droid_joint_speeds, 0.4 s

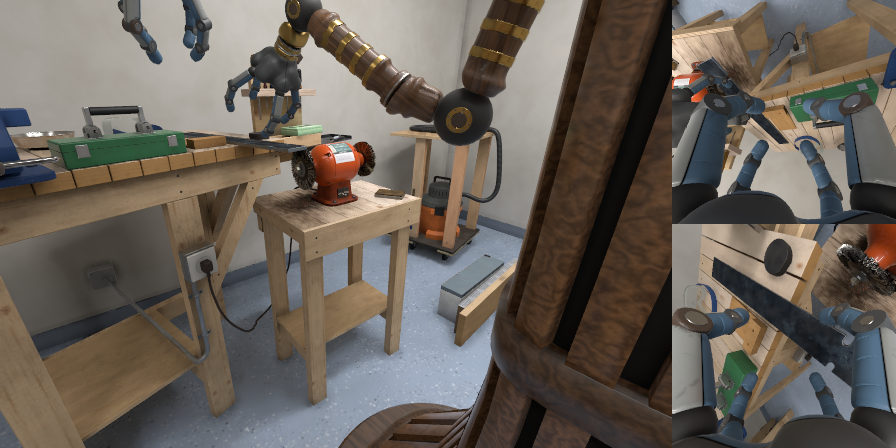R joints -8 11 -11 116 -5 -87 -148, 724 -64 1077, 64 9 -76, -75 27 -60, 133, tips 0 -76 179, 77 0 179, 0 76 179, -77 -1 179. L joints 55 62 -78 127 58 -94 2, 647 163 1213, 38 -20 -90, -44 82 -36, 79, tips 0 50 179, 49 0 179, 0 -49 178, -50 0 179. Torso joints 530. Base. Camera -87 421 1123, 67 -64 -39, -69 -72 -1

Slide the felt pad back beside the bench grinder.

[0.21, -0.04, 0.25, 0.10, 0.24, -0.33, 0.35, 0.33, 0.000, 0.000, 0.000, 0.000, 0.000, 0.000, 0.000, 0.000, 0.000, 0.000, 0.000, 0.000, 0.02, -0.02, -0.01, 0.01, -0.02, 0.01, -0.01, 0.59, 0.000, 0.000, 0.000, 0.000, 0.000, 0.000, 0.000, 0.000, 0.000, 0.000, 0.000, 0.000, 0.000, 0.000, 0.000, 0.000]
